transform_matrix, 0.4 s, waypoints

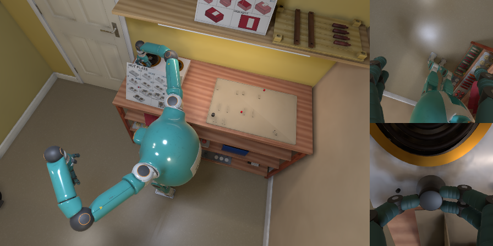R 438 -620 958, 2 -1 -100, -100 -3 -2, 26, tips 0 -24 130, 12 18 131, -12 19 131. L 361 320 1191, 0 0 -100, 47 -88 0, 126, tips 0 75 145, 12 -74 147, -12 -74 147. Base. Camera -239 431 2313, 13 -45 -89, -94 -33 3
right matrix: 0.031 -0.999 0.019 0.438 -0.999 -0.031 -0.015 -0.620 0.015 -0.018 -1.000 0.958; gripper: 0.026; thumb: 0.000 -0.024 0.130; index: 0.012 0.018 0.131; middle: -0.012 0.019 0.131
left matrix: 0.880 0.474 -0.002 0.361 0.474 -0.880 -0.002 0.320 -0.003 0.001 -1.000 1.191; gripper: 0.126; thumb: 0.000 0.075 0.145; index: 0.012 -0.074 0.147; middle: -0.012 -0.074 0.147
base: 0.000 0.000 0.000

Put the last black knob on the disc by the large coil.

right matrix: 0.031 -0.999 0.027 0.438 -0.999 -0.031 -0.015 -0.620 0.016 -0.027 -1.000 0.949; gripper: 0.011; thumb: 0.000 -0.016 0.127; index: 0.012 0.013 0.128; middle: -0.012 0.011 0.128
